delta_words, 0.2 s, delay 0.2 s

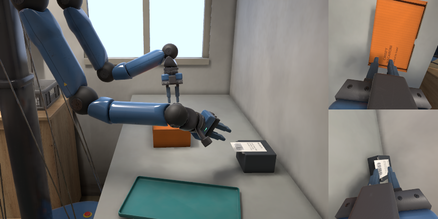R 214 435 978, 79 46 41, 50 -87 1, 26. L 44 423 1329, 8 97 -22, -100 7 -6, 28. Base. Camera 568, 0 33 94, 100 0 0

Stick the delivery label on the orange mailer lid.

R right 13 down 39 away 4 tipaway 0 L right 1 B500500500
